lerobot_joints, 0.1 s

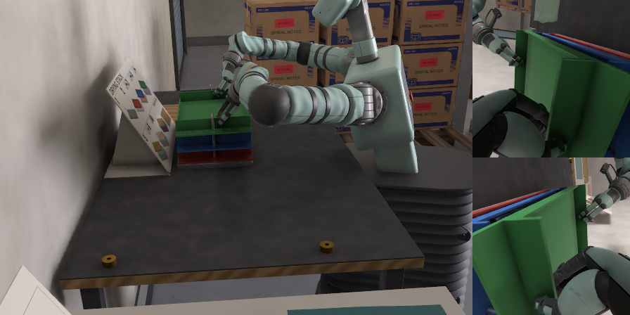R joints 83 65 -48 97 127 -68 -57, 604 -124 954, 55 19 -81, -33 94 0, 0, tips 13 32 103, 17 45 103, 4 45 102. L joints 98 85 -69 137 79 -60 23, 504 153 952, 55 19 -81, -33 94 -1, 0, tips 14 -33 103, 19 -45 104, 4 -46 103. Torso joints 137. Base. Camera 44 1509 1444, 27 -88 -39, -96 -28 -3
{"right_j1.pos": 82.6, "right_j2.pos": 64.7, "right_j3.pos": -47.7, "right_j4.pos": 96.5, "right_j5.pos": 127.2, "right_j6.pos": -68.4, "right_j7.pos": -57.1, "right_grip.pos": 0, "right_thumb_x.pos": 13.4, "right_thumb_y.pos": 32.0, "right_thumb_z.pos": 102.9, "right_index_x.pos": 16.7, "right_index_y.pos": 44.6, "right_index_z.pos": 103.4, "right_middle_x.pos": 3.8, "right_middle_y.pos": 45.3, "right_middle_z.pos": 102.4, "left_j1.pos": 97.8, "left_j2.pos": 85.1, "left_j3.pos": -69.0, "left_j4.pos": 136.7, "left_j5.pos": 79.4, "left_j6.pos": -60.0, "left_j7.pos": 22.9, "left_grip.pos": 0, "left_thumb_x.pos": 14.3, "left_thumb_y.pos": -32.9, "left_thumb_z.pos": 102.8, "left_index_x.pos": 18.9, "left_index_y.pos": -45.4, "left_index_z.pos": 103.7, "left_middle_x.pos": 4.2, "left_middle_y.pos": -46.3, "left_middle_z.pos": 102.9, "t1.pos": 137.0, "forward.pos": 0.0, "left.pos": 0.0, "turn_left.pos": 0.0}

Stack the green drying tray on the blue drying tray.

{"right_j1.pos": 81.9, "right_j2.pos": 64.8, "right_j3.pos": -47.7, "right_j4.pos": 96.9, "right_j5.pos": 126.7, "right_j6.pos": -67.7, "right_j7.pos": -57.4, "right_grip.pos": 0, "right_thumb_x.pos": 16.7, "right_thumb_y.pos": 57.9, "right_thumb_z.pos": 89.0, "right_index_x.pos": 16.7, "right_index_y.pos": 30.0, "right_index_z.pos": 95.9, "right_middle_x.pos": 4.0, "right_middle_y.pos": 37.8, "right_middle_z.pos": 98.2, "left_j1.pos": 97.2, "left_j2.pos": 84.8, "left_j3.pos": -69.2, "left_j4.pos": 136.9, "left_j5.pos": 78.2, "left_j6.pos": -59.9, "left_j7.pos": 23.4, "left_grip.pos": 0, "left_thumb_x.pos": 16.9, "left_thumb_y.pos": -58.0, "left_thumb_z.pos": 89.6, "left_index_x.pos": 16.5, "left_index_y.pos": -29.9, "left_index_z.pos": 96.1, "left_middle_x.pos": 4.2, "left_middle_y.pos": -40.4, "left_middle_z.pos": 99.6, "t1.pos": 137.3, "forward.pos": -0.1, "left.pos": 0.0, "turn_left.pos": 0.0}
